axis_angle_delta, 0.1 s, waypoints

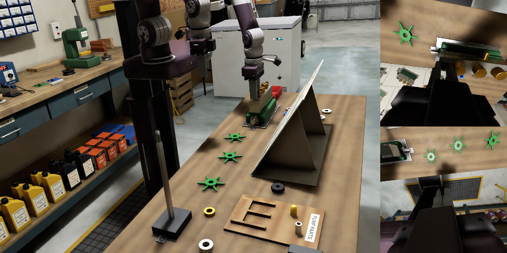R 279 -250 1078, 0 0 -100, 8 -100 0, 5. L 396 -49 933, 0 0 -100, 4 100 0, 18. Base. Camera 777 -1276 1385, -45 80 -40, 89 45 -11

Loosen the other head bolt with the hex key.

right position: 0.0 0.0 0.0; rotation: 0.41 0.17 0.90 0.3; gripper: 0.0
left position: 0.0 0.0 -0.1; rotation: 0.01 0.01 1.00 5.8; gripper: 0.0
base: 0.0 0.1 0.0
